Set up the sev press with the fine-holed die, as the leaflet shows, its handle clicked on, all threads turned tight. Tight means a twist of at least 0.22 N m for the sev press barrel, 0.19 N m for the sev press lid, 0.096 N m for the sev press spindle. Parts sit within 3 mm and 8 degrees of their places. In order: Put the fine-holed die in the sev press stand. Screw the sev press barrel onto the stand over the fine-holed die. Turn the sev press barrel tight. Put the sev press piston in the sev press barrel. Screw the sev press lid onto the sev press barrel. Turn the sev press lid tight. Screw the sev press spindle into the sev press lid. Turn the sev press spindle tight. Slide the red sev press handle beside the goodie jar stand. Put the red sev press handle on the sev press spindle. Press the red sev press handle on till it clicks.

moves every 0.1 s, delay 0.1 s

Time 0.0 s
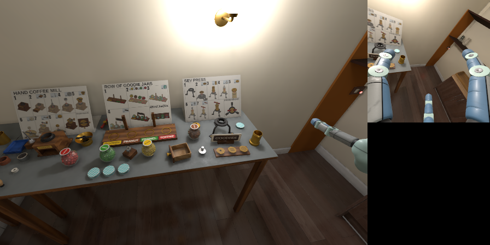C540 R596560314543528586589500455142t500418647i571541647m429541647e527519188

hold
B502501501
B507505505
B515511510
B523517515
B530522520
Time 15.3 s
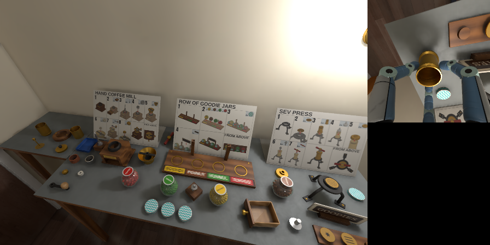C540 R690658295501600500442500582048t500468647i529516646m472516646e619557262

Ri499500500m505497500
Rt500502499i498499499m502499499
Rt500510497i488494496m512493495
Rt500518494i478488490m521488489
Rt500523491i472484485m527484484
Rm527485485
Rt500521491i473484486m526485486
hold
hold
R500499499
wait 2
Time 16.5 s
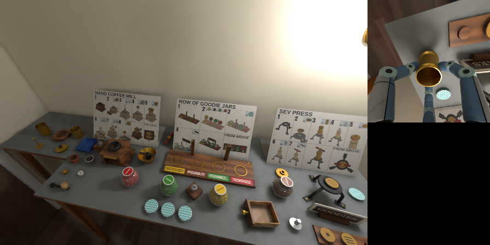C540 R690658295501600500442500582042t500470646i526515646m476514646e619557262

hold
R498489502500498500500
R495479505501495498500
R489474511505489490500
R482472517508482482500
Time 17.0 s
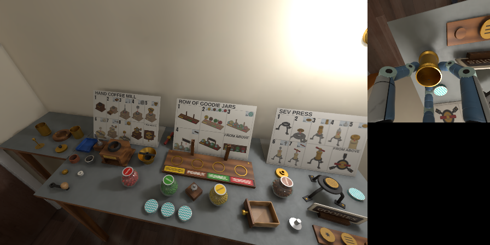C540 R689653297504600502438501578042t500470646i526515646m476514646e617554262

R478473520510479477500
R477476522511477474500
R476477523507474474500
R475475525502471477500
R473474529496469483500
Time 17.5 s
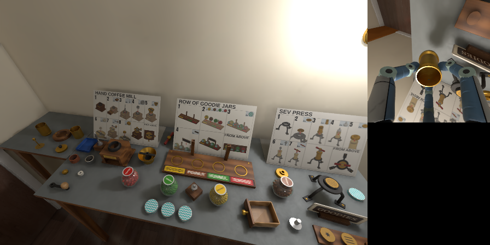C540 R677639310540587528414525545042t500470646i526515646m476514646e596532259

R473474531489467489500
R473476533484467498500i474483486
R475480532480470506500
R478484529477473513500
R481489527477477516500
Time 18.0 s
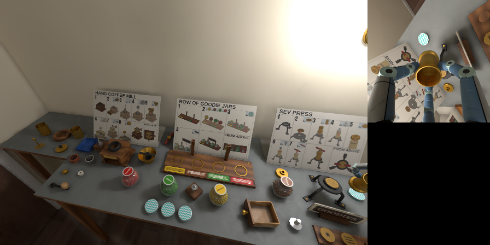C540 R662627326528592526407533482042t500470646i526515646m477514646e586527260

R482496525480480516500
R484504522484483514500
R489511514490488509500
R495514507495492505500
R498509502498495503500
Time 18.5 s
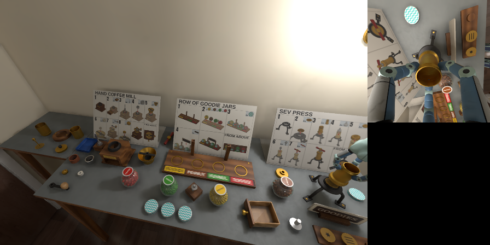C540 R653629336502600501415502447042t500470646i526515646m477514646e594542274

hold
hold
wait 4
R500500500
hold
hold
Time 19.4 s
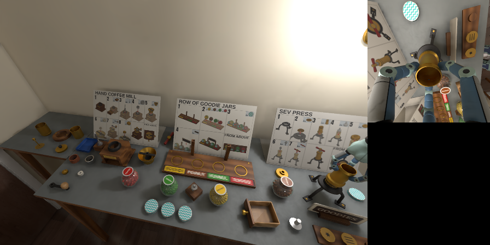C540 R653631337500600500416500445042t500470646i526515646m477514646e596545276

hold
R499502499
R499505499
R500507500
R500508500
R499507500
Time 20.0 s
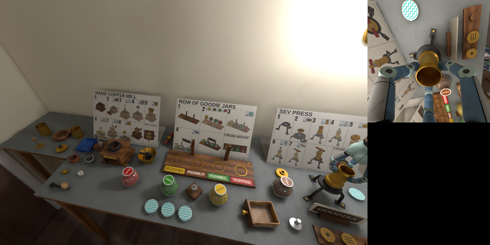C540 R653633337500600500416500445042t500470646i526515646m477514646e596545277

R499504500
R501501500
hold
hold
R501501500500525499500
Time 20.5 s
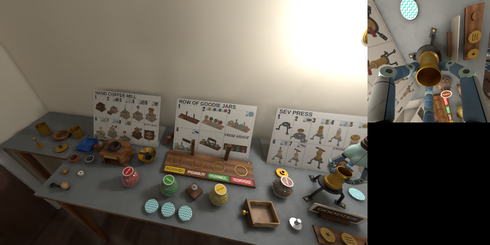C540 R653635337500600500416500445042t500470646i526515646m476514646e596546277

R501501501500550499500
R501501501500559500500
R501501501500559500500
R501501500500559500500
R501501500500559500500
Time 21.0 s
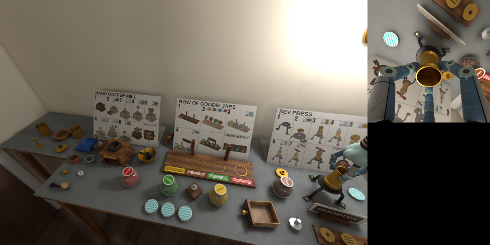C540 R653635337501600500406500535042t500470646i527515646m477515646e596546277

R501501500500558500500
R501501500500559500500
R501501500500559500500
R501501499499560500500
R501501499499560499500
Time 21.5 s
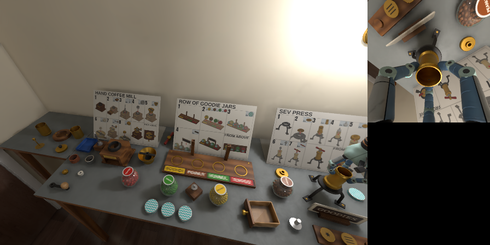C540 R653636337500600500490500600042t500470646i527514646m477514646e597546277

R500501499500559499500
R500501499500558500500
R500501499500559500500
R500501500500560499500
R500501500500559499500
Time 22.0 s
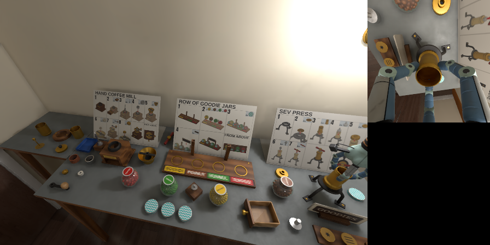C540 R653636336500600500585500552042t500470646i527514646m477514646e597546277

R499501500500559500500
R499501500500558500500
R500501500499559500500
R500501501499558499500
R500501501500558499500
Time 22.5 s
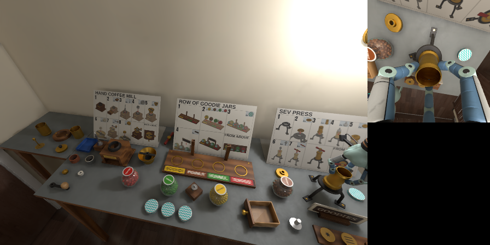C540 R653636336500600500584500445042t500469646i526514646m477514646e597546277

R500501501500560499500
R500501501500559500500
R500501501500560500500
R500501501500559500500
R501501501499555500500
